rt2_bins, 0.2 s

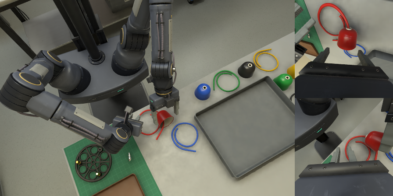R 370 82 914, -52 38 -76, 59 80 0, 24. L 423 206 940, 50 -12 -86, -15 96 -22, 93. Camera 678 89 1773, -40 8 -91, 34 94 -7

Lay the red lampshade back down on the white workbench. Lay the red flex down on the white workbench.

0 127 129 124 128 128 128 200 129 128 124 128 128 128 40
